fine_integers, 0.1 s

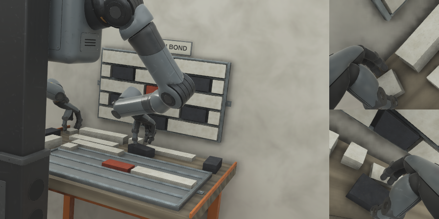R 510 -128 49, 0 0 -100, 95 -31 0, 57, tips 17 10 124, 27 83 125, 6 84 125, -13 40 66. L 594 284 18, 0 0 -100, -97 23 0, 57, tips 17 -10 124, 27 -83 125, 6 -83 125, -13 -40 66. Base. Camera -889 -742 489, 92 35 -19, 37 -92 10
50970,-12760,4883,-25407,-18446,18,5714,1712,986,12365,2688,8335,12470,560,8366,12475,-1310,4012,6618,59412,28418,1832,19463,-24620,-42,5689,1712,-1007,12381,2689,-8341,12469,560,-8350,12494,-1309,-4003,6630,0,0,0

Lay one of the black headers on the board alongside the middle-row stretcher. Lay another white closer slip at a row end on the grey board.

50915,-12758,3199,-25406,-18456,16,5715,1705,1017,12364,2662,8356,12470,560,8398,12478,-1335,3992,6553,59415,28484,1073,19484,-24637,-34,5691,1728,-1036,12381,2659,-8328,12471,560,-8328,12498,-1322,-3996,6633,0,0,-2
